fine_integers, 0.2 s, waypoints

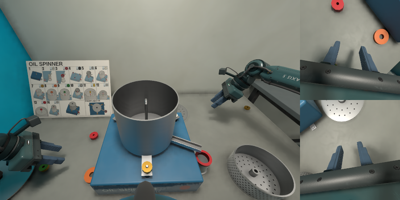R 563 -332 114, 16 43 -89, 94 -35 0, 34. L 346 314 75, 30 -40 -86, -80 -60 0, 47. Base. Head -2 38. Camera 115 -3 490, 79 -3 -62, -3 -100 0
56321,-33197,11399,-23142,-16072,-5563,3440,34596,31371,7455,25300,-12622,6801,4710,0,0,0,-340,6648

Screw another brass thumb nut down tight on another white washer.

56325,-33195,11390,-23146,-16073,-5557,3440,33695,35546,6460,24717,-13455,6647,4710,-6,0,0,-330,6648
